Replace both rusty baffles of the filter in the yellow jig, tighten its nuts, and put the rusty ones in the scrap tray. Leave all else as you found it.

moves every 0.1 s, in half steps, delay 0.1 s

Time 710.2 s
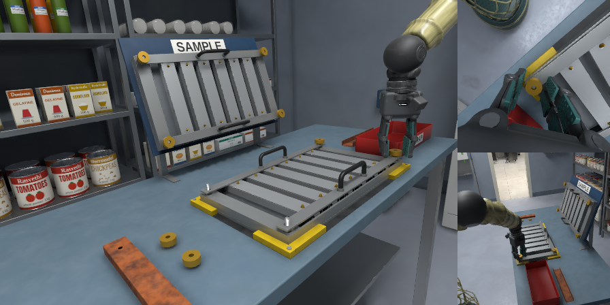C517 R606563426500600500400500509041e702442463

R499498498500418500500
R500500500500460500500
hold
hold
R500500497500500500500
R500500497500500500478
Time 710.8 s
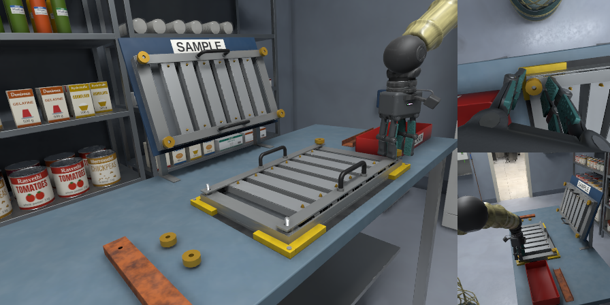C517 R606563426500600500404500472041e703445464

R500498500500504500500
R500498500500524500500
R500498500500556500500e496492495
R500498500500582500500
R500498500500592500492e490480490
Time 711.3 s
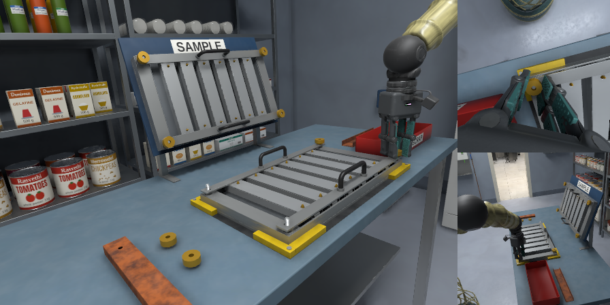C517 R606563426500600500400500500025e702443463

R502498499500594500500e490480490
R502498499500594500500
R502498499500588500500e488476487
R502498499502578499500
R502498499502574499500e488480487
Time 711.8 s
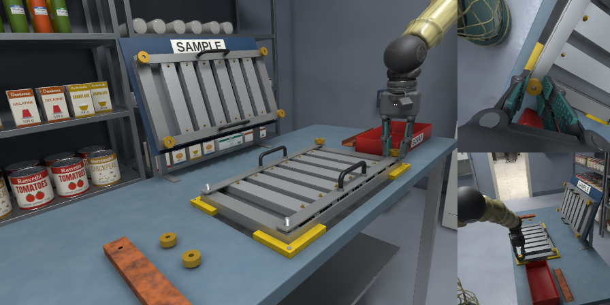C517 R606563426500600500432500573025e699436460

R500498497500574500500
R500496497500564500500
R502498499500480500500e505506504
hold
R502498499500480500500
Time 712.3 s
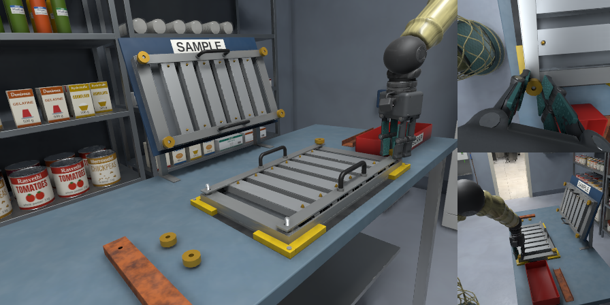C517 R606563426500600500453500588026e698436459

hold
hold
R502498499500498500515
hold
R499498498
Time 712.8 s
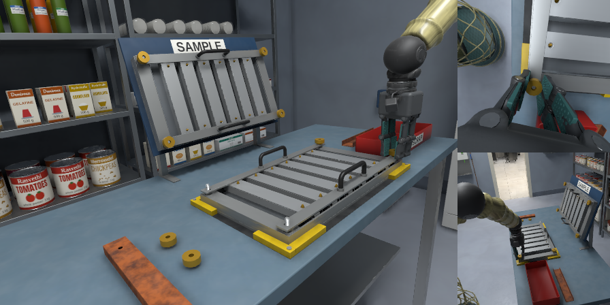C517 R606563427500600500451500587035e699436459

R499500498
R499498498
R500490500
R498478497
R491466494
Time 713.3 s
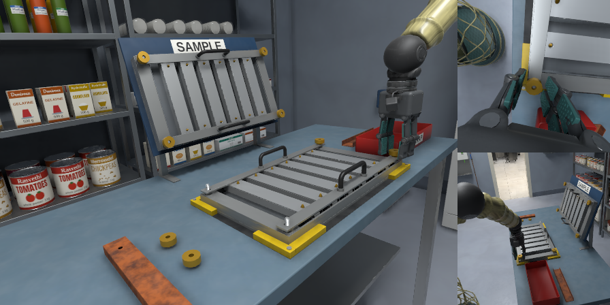C517 R606562427500600500451500587040e699435458

R476460488e490482490
R454460477e462478485
R433468465502500499506e432474480
R411478455e402474474
R399486449e387478470
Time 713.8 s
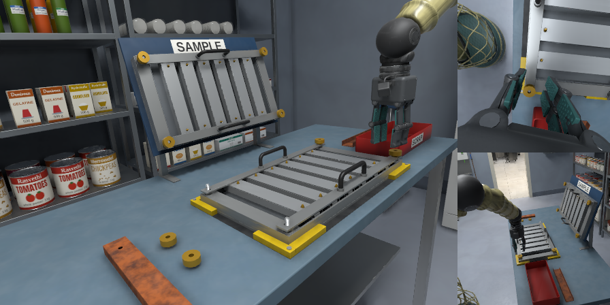C517 R594552421501600501451500587044e686428453

R394488446e385484467
R393490444e390490463
R391494445e392496462
R393498447e395504460
R393502447e396508459
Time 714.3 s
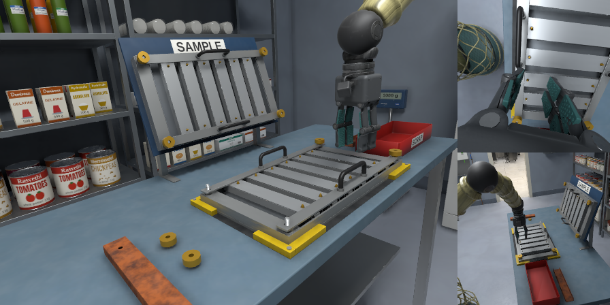C517 R566550406501600501451500587046e655426443

R391504445e398514458
R390506446
R391508448
R393510447e409528452
R393510447e412536453
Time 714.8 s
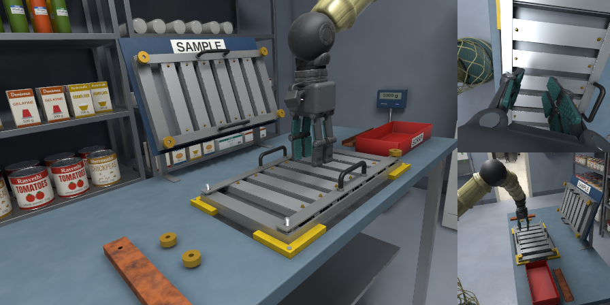C517 R537551392501600501451500587046e628431430

R393510447
R391508448
R391508448500500503500
R392510449e422550443
R392510449e424554439
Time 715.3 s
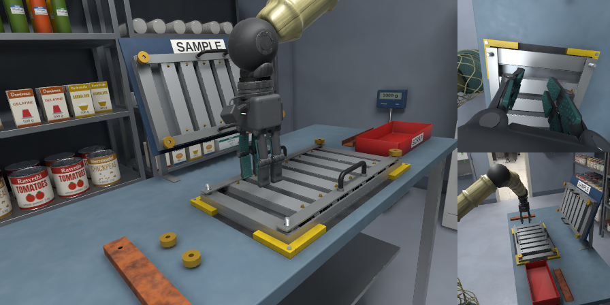C517 R508554377501600500451500587046e605442414

R392510449e424556432
R391508448e427560427
R397508449e431564424
R407508456e440562427
R424506466
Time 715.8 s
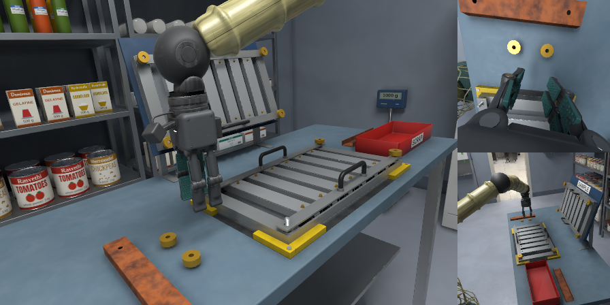C517 R480556363501600500451501587046e586459394

R448504479
R469502488
R486500498
hold
hold
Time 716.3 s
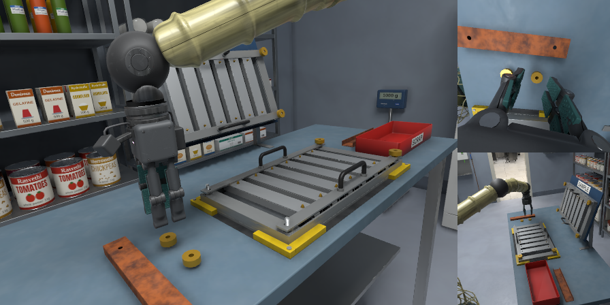C517 R470557358501600500451500587046e581465387

hold
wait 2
R501500502
R501500504
hold
R500500500
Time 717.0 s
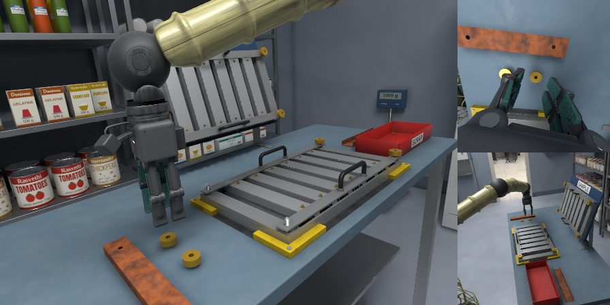C517 R470557359500600500451500587046e581465388

hold
hold
R500504500
R501510502
R500522503
R498532504500502500500
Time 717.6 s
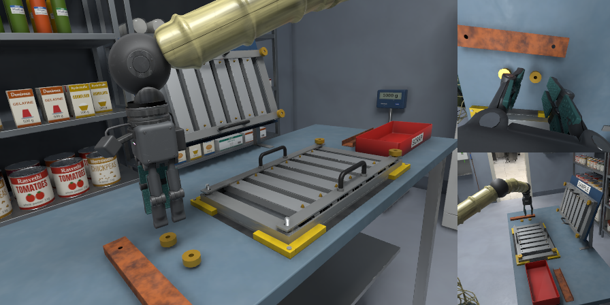C517 R470559359500600500451500587046e581466388

R497540502
R498542501
R500538500
R500530500e496522505
R500522500
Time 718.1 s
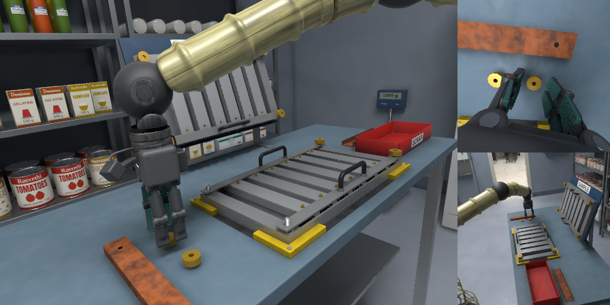C517 R469569360500600500452500587046e579472387

R500514500
R500506500
hold
hold
R500498500500500500475
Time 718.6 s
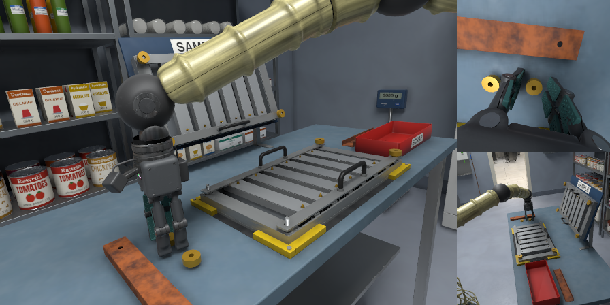C517 R469572360500600500452500587046e579474388

hold
hold
R502500499
hold
R500498500
R500494500500500500494
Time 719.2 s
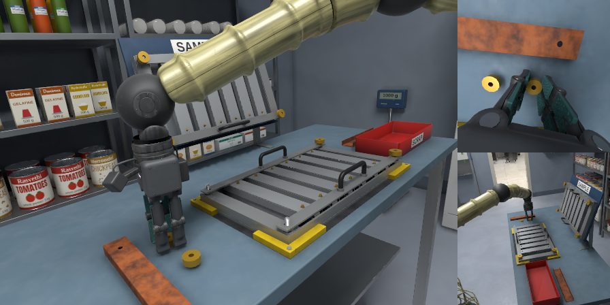C517 R469572360500600500452500587026e579473388

R500486500
R502478499
R501472502500496500500
R504470505500490500500
R509472516500474500500
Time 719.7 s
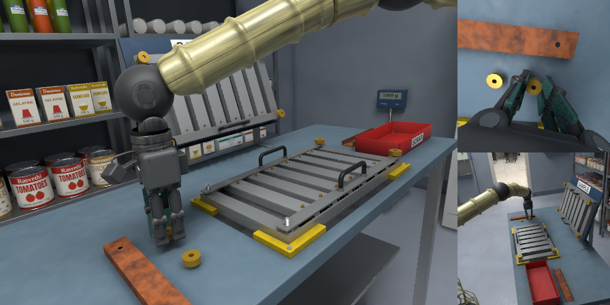C517 R470567360500600500450500586025e580470388

R515474528500454500500
R523474542500430500500e524490554
R530476552500412500500e531492567
R534480557500402500500e535492569
R536480560502396499500e536494568
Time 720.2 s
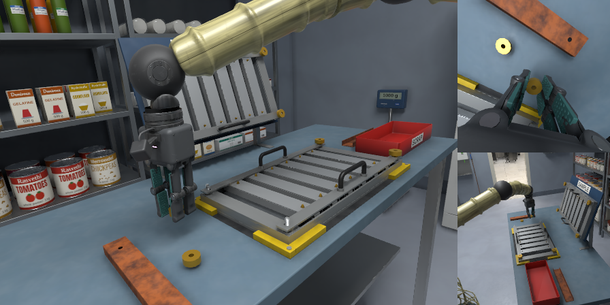C517 R475560370499600500410499544025e587466402

R536480560500394497500e538500566
R534478561500394497500e540502565
R533480560500396500500e538504564
R535482559500398500500e538504559
R530488552502408499500e537508552
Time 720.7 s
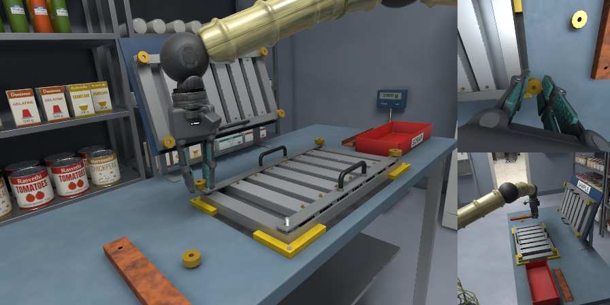C517 R485555386500600500413500450025e598466420

R526496543502422499500
R517508530502446499500
R509514516500470500500
R505516506500486500500
R501514502
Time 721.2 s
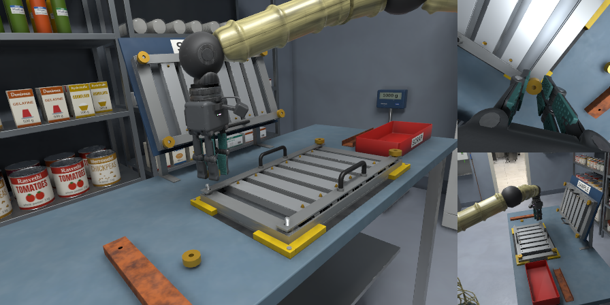C517 R490556395500600500450500413025e602469427

hold
hold
hold
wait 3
R500500497
hold
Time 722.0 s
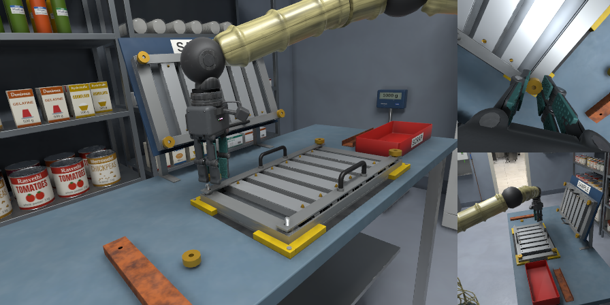C517 R490557395500600500451500413025e602469426

hold
hold
R498498501
R494500502
R491500501
R490502503
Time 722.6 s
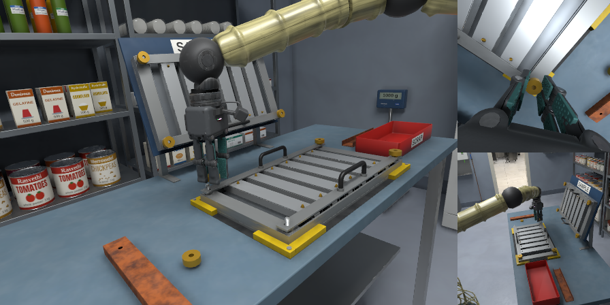C517 R489558395500600500451500413025e601470426

R491500504
R491500504
R488500504
R490502503
R493504500
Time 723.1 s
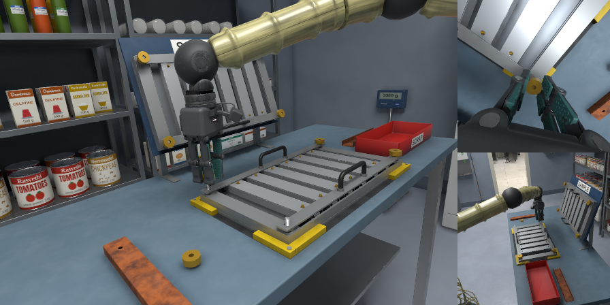C517 R486558396500600500451500413025e599471424

R497508500
R500510500
R500512500e501512504
R500512500
R500512500
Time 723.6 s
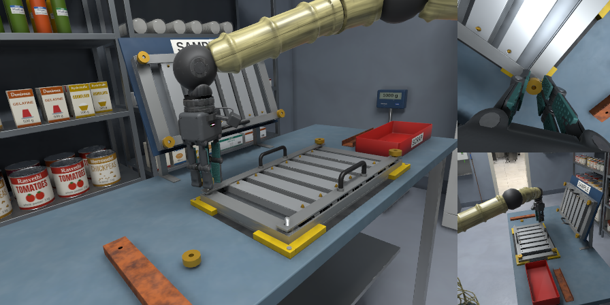C517 R485561397500600500451500413025e599474424

R502510499
R502514499
R500500500
hold
hold
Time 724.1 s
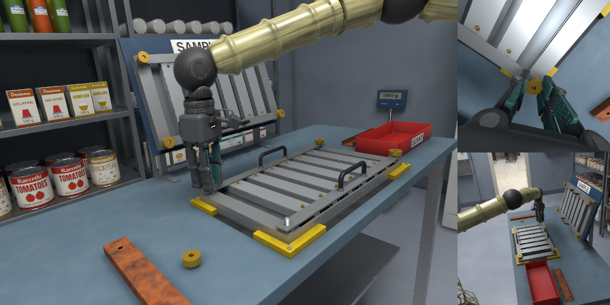C517 R485561397500600500451500413025e599473424

hold
hold
hold
R502500499500506500500
R502500499500542500500e496478488
R502500499499582498500
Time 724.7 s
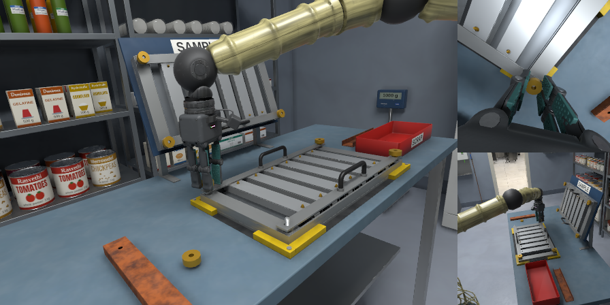C517 R485561397500600500441500419025e598472423

R502500499499602498500
R502500499500606500500e496482488
R502500499500608500500
R502500499498608501500
R502500499498610501500e494474482
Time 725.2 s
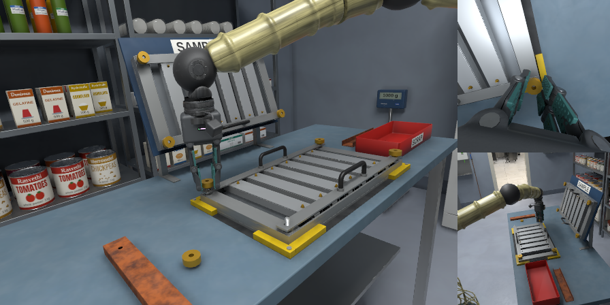C517 R485561397500600500400500504025e597465419

R502500499500610500500
R502500499500610500500e495476479
R502500499500610500500
R502500499500610500500
R502500499500610500500e493474473
